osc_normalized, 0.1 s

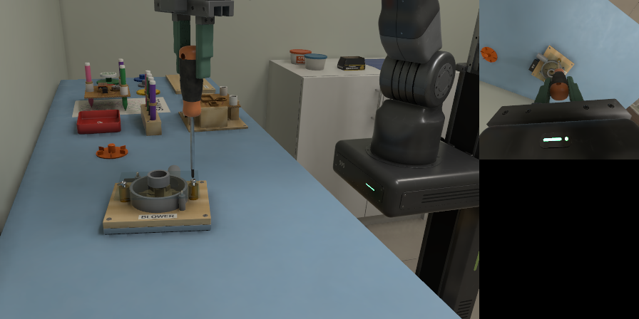R 575 174 1052, 1 0 -100, -54 84 0, 31. Base. Camera 682 799 1172, -26 -89 -38, -96 27 3

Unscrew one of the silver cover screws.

[-0.002, 0.006, -0.002, -0.002, 0.000, -0.340, 0.61, 0.000, 0.000, 0.000]
